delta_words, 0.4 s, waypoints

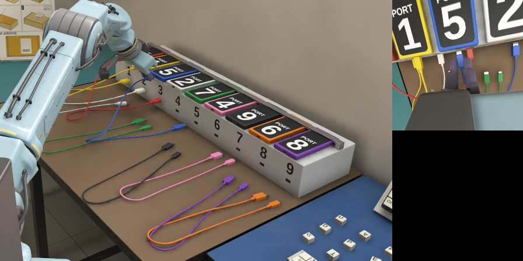R -105 577 1393, 44 83 35, 63 0 -78, 11. Base. Camera 679, 3 47 88, 100 -6 0

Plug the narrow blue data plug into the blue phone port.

R right 18 down 3 away 7 tipaway 1 tipright 1 close 11 B500500501
